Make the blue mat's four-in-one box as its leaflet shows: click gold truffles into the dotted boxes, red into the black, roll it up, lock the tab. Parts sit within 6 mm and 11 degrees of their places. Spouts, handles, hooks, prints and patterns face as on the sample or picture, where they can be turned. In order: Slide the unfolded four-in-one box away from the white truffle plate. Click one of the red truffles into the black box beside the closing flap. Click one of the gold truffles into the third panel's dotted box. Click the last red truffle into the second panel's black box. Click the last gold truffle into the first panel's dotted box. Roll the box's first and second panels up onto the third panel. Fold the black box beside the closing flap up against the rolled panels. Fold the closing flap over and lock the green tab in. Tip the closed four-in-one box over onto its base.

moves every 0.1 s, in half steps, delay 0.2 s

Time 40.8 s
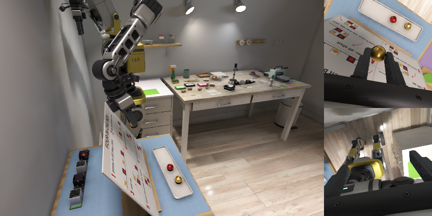C526 R375516550500600500472500596110e378486618 L474581389526596514555497417027e491489431

L427434499472500522500e568578522
L410426499470500525500e547582496
L395462496486500527500e519592450
L387516490505502528500e485576418
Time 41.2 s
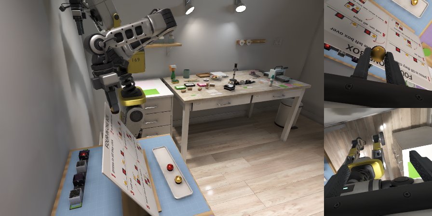C526 R376516550500600500471500596110e378486618 L458566389511599494556489418027e505500439

L386558488516504526500
L393578492519504521500
L411592501517502510500e447516430
L430606504513500502500
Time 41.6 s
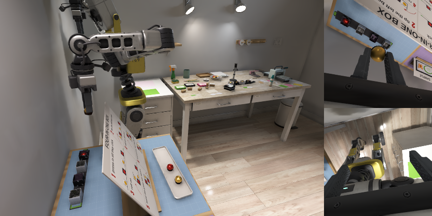C526 R375516549500600500472500596110e378486618 L435571388492600497556502417027e504515426

L451618510509500491500
L465624514505500486500
L473624517503500482500
L476622517503500482500
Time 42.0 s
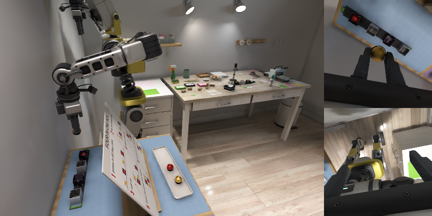C526 R375516550500600500472500596110e378486618 L421594389494600506556508417027e491519412

L476620517503500482500
L476616517503500482500
L482598512500500486500
L490576507500500493500
